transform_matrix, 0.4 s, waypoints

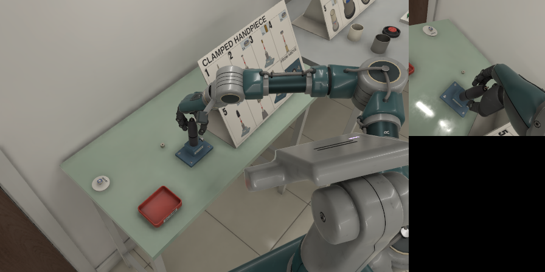R 579 -32 116, -1 0 -100, 82 58 -1, 32, tips 14 23 124, 23 71 126, 6 70 125, -10 41 64, -22 40 56. Base. Camera -31 193 864, 59 -25 -77, -42 -91 -3
matrix: -0.575 0.818 -0.008 0.579 0.818 0.575 -0.001 -0.032 0.004 -0.008 -1.000 0.116; gripper: 0.032; thumb: 0.014 0.023 0.124; index: 0.023 0.071 0.126; middle: 0.006 0.070 0.125; ring: -0.010 0.041 0.064; little: -0.022 0.040 0.056
base: 0.000 0.000 0.000

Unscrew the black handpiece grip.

matrix: 0.187 0.982 -0.007 0.579 0.982 -0.187 0.003 -0.030 0.002 -0.008 -1.000 0.115; gripper: 0.033; thumb: 0.015 0.023 0.124; ring: -0.010 0.040 0.066; little: -0.022 0.040 0.059
